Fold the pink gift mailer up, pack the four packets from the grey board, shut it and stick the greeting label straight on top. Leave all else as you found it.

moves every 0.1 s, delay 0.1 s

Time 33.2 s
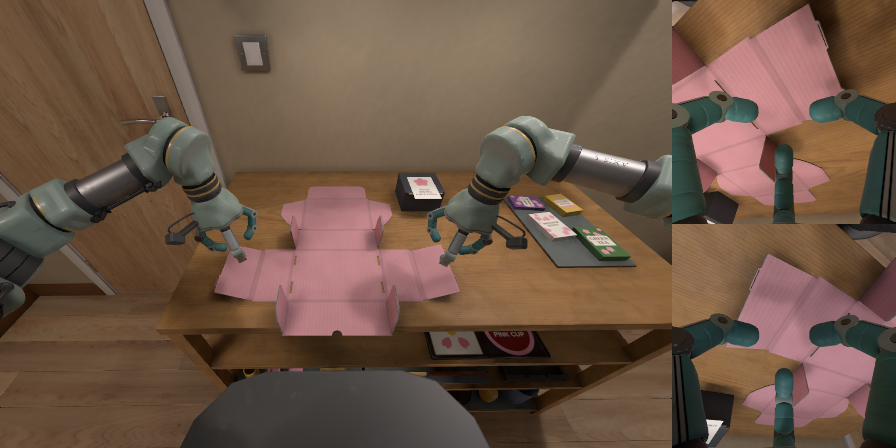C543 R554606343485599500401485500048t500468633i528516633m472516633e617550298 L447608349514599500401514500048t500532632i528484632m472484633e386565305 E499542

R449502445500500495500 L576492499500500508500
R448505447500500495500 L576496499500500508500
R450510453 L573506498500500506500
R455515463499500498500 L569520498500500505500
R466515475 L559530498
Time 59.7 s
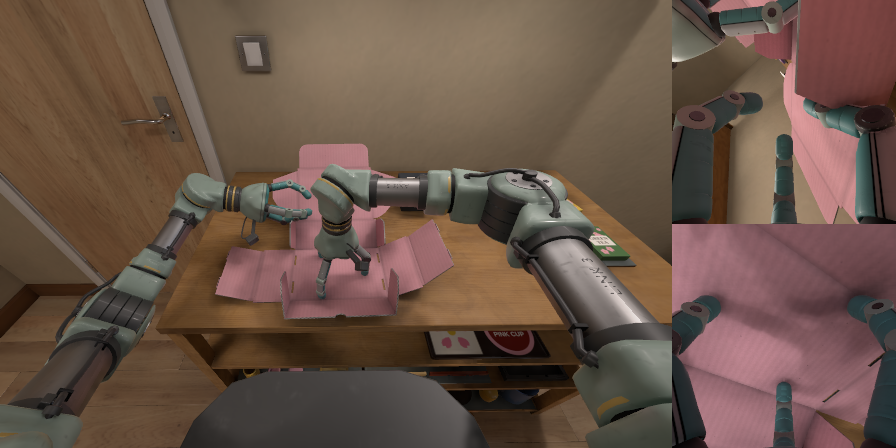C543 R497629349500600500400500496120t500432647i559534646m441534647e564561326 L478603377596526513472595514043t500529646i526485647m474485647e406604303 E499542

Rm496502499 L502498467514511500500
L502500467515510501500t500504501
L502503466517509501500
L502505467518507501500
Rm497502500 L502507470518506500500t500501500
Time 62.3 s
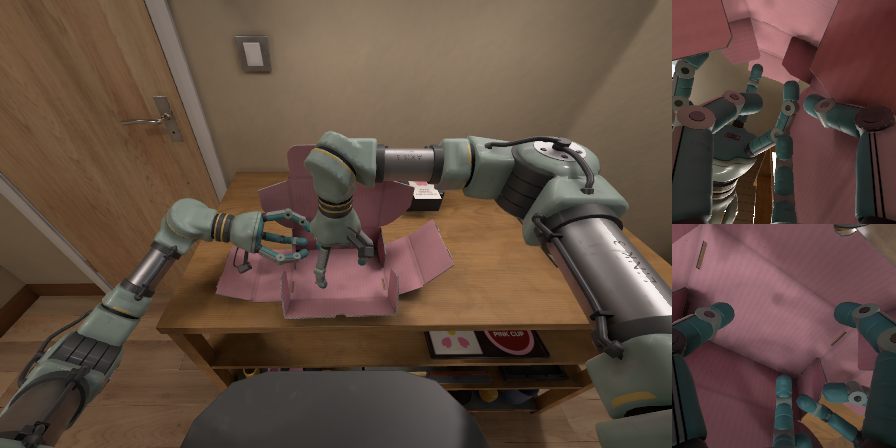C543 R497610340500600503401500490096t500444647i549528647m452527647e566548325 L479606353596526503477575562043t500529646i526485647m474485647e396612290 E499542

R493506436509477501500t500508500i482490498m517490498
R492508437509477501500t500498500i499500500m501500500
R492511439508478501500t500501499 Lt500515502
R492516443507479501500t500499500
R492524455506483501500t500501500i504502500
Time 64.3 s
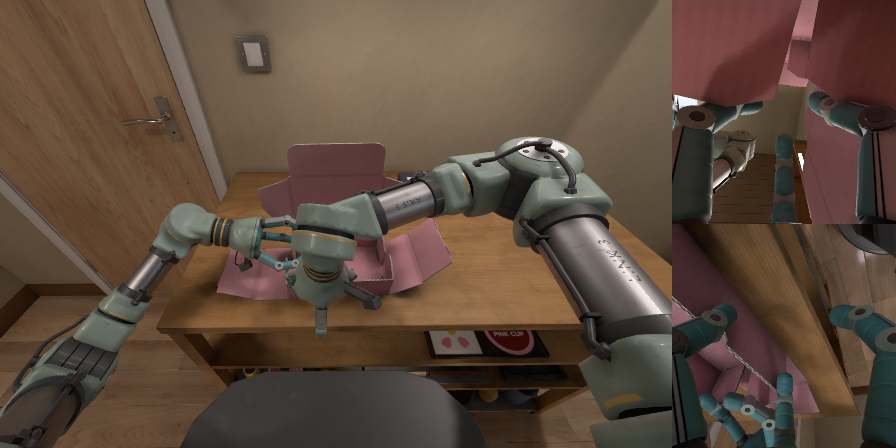C543 R490617322492598519415504447090t500446647i545526647m455526647e562550326 L479608351596527504481555581046t500534647i525484646m474485647e395613288 E499542

R531490481498500502500t500505500 Lt500506501i505501501
R549487483495500504500t500501500i499500500m501500500e560497488 L502509500501501499500t500504500i508502501
R564485489493499507500t500506499i492496499m508496499e583499477 Lt500503500i511503502
R573485496491499509500t500503500i498499500m502500500 Lt500501500i512503502
R576485499490498510500t500507499i491495499m509495499 Lt500501500i514504502
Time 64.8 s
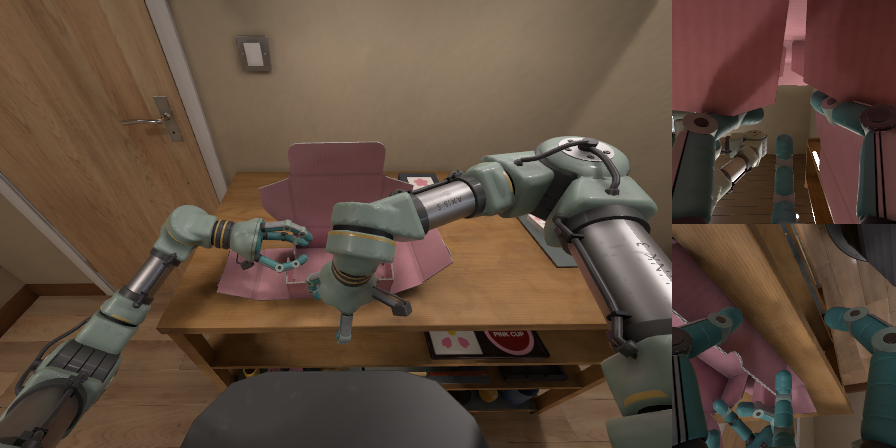C543 R502614317489598516415499447079t500452647i541524647m459523647e577548323 L479608350596527503484548586045t500535647i517480645m474485647e396614287 E499542

R576485501490498510500t500499500i502501500m498501500 Lt500501500i515505502
R576487502490499510500 Lt500501500i516506502
R577489503490501511500 Lt500500499i517506502
R577492505490503513500e573510424 Li518507501
R577496507490505515500e561509423 Lt500499500i519507501
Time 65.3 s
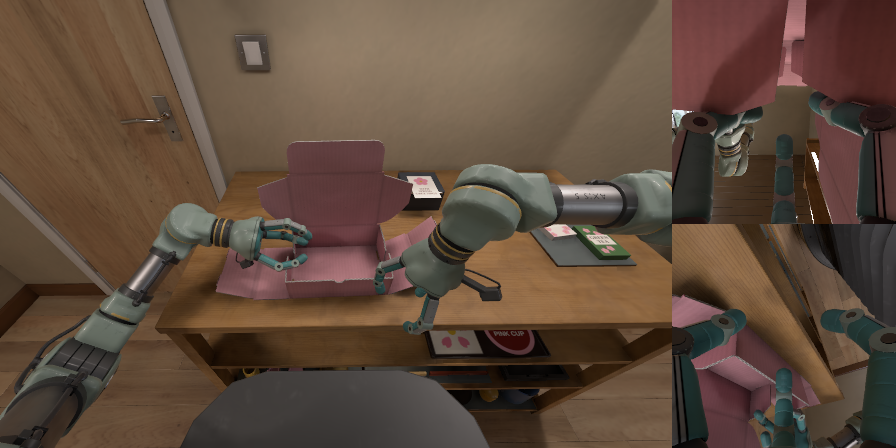C543 R531608317475597503418480447075t500454646i539523646m461522646e614551301 L479608351596527503484549586045t500533647i519480646m474485647e395614287 E499542

R577500509490506516500 Li520507501
R577504510490507517500 Lt500501501i514508501m501500500
R571505515493504517500 Lt500496499i503508499m506503498
R561506521499498517500 Lt500493497i497509497m510505496
R545507527506490515500 Lt500494498i500507499m507504498
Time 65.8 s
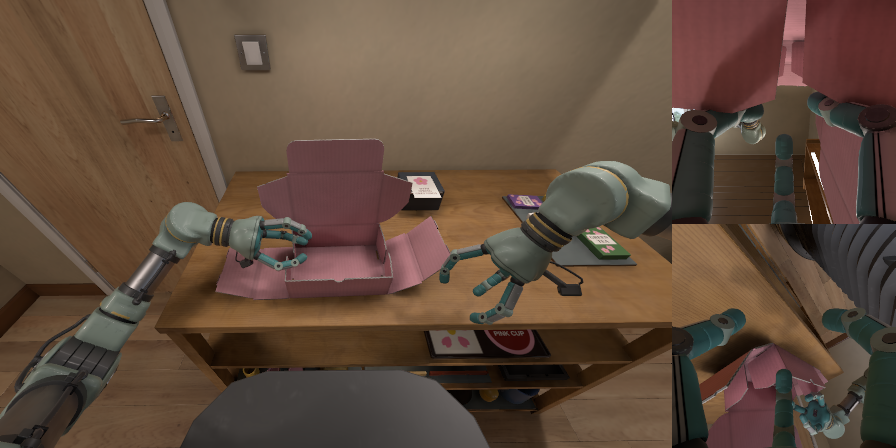C543 R561608320454589492421456457076t500454646i540523646m461523646e635555272 L479608351596527503484549586042t500532647i519482645m475486646e395613288 E499542

R528508529511485512500 Lt500499500i505504501m501501500
R514507530514482509500 Li509501502m497498501
R505507529516480508500 Li510501503m496498502
R501506528517480507500 Lt500502501i510500503m496498501
R499506527517480506500 Lt500503501i511501503m497498501
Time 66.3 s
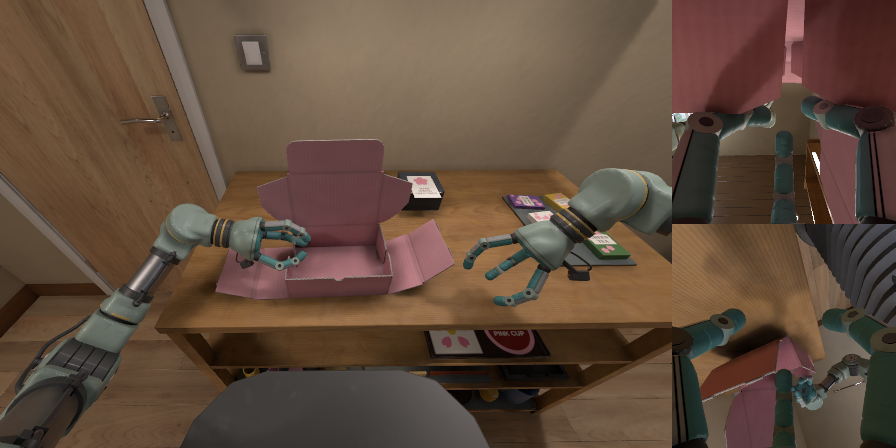C543 R573610331441580493439449439076t500454646i540523646m461523646e635558271 L479608351596527503484548586031t500526645i514485643m479488645e395614287 E499542

R498506527517480506500
R497506528517480506500 Lm498499500
R498506528517481506500 Li511501502
R498506528517481506500
R498506528517481506500 Lt500503501
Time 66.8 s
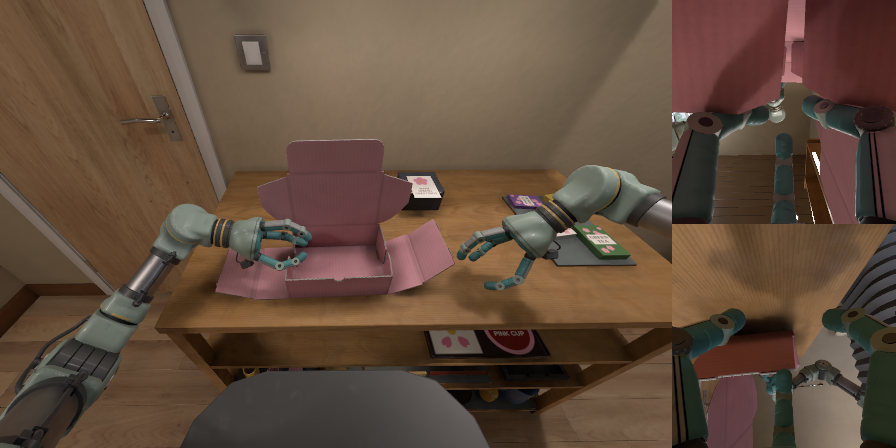C543 R573613342435576493464462415076t500454646i540523646m461523646e631561279 L479608351596527503484548586035t500527645i515484644m475486646e395614287 E499542

R498506527516480506500 L500507498
R498505523514483506500
hold
R498501506
hold
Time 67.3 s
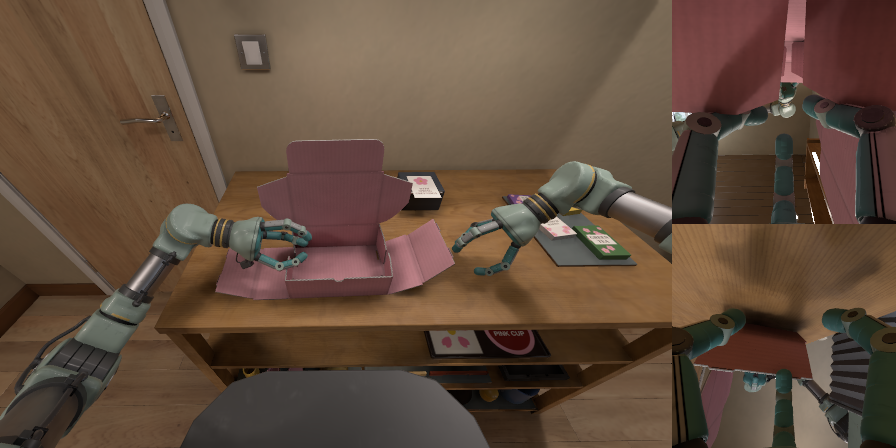C543 R572616352431572492488478403076t500454646i540523646m461523646e625564288 L479608350596527503484548586036t500528646i515483645m475486646e395614287 E499542

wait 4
R499499500
hold
R498498500
hold
hold
hold
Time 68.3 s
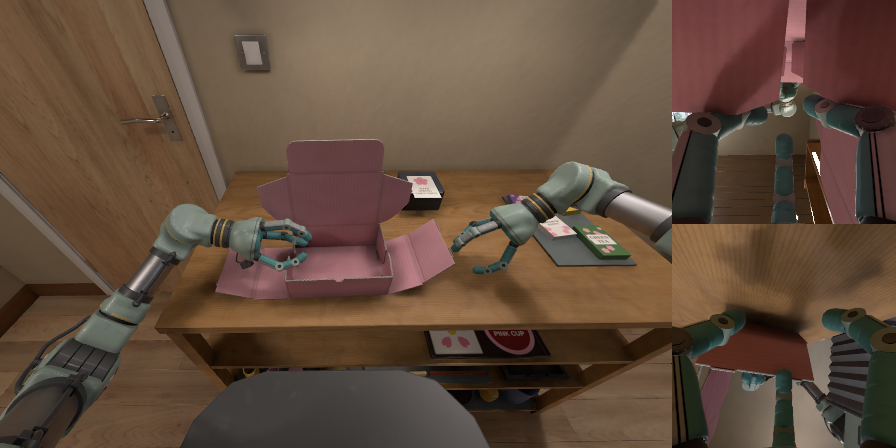C543 R572616353431572492489479403076t500454646i540523646m461523646e625564289 L479608350596527503484548586037t500528646i515483644m475486646e395614287 E499542

hold
R490501503503499501500 L500507500i508499502
R480501507504499503500 L500508502t500501501
R467499507498501505500 L500508503m500500501
R460494506490503507500 L500508504t500501501
R454490503483505508500e479503524 Lt500503501i508503502
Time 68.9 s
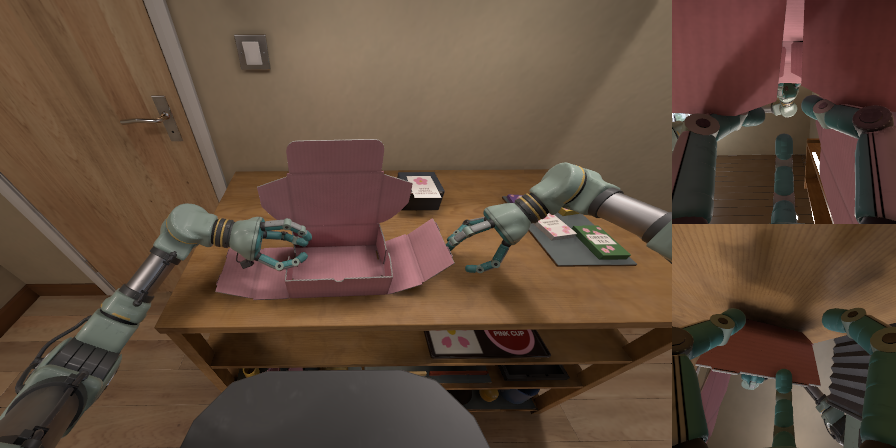C543 R567616355429570494490481402076t500454646i540523646m461523646e624566290 L479608351596527503484548586037t500526646i516480645m475486646e395614288 E499542

R453488502481506507500 Li510504502
R452487501481506505500 L499507502t500506501i511504502
R452487501483506504500 Lt500507502i512505502
R451489500487505504500 Lt500508502i512505502
R451492499492505504500 Li513505502
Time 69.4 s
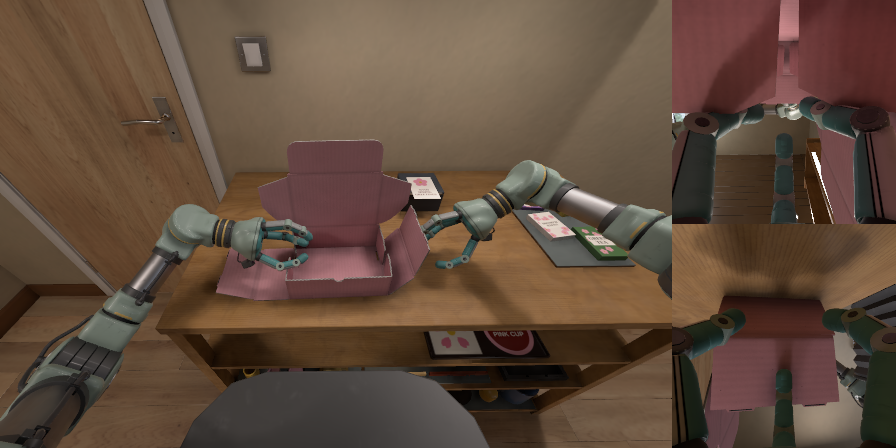C543 R549613356422561483486458410076t500454646i540523646m461523646e616568299 L479609352596527503484548586037t500524646i518481646m475486647e396614288 E499542

R452497498499506504500 Lt500509501i513506501
R455501497504508503500m499500500 Li514506501
R463504496507509498500m498500501 Lt500509501i515507501
R471506496508509493500 Li516507501
R480506497508505486500 Lt500509502i516507501
